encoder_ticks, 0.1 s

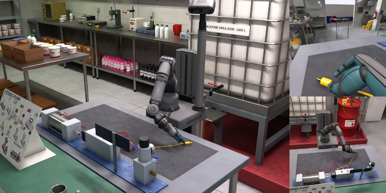R joints -40 38 -12 98 -98 -55 117, 379 385 913, -57 41 -71, 61 79 -4, 9, tips 13 24 104, 13 54 105, 5 37 62. Torso joints 528. Base. Camera 1543 1315 1696, -65 -68 -34, -72 70 -2
1590,2480,1909,3160,937,1426,3384,9,13,24,104,13,54,105,5,37,62,528,0,0,2048

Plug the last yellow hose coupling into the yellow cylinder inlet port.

1590,2502,1920,3163,957,1437,3354,9,13,24,104,13,54,105,5,37,61,529,0,0,2048
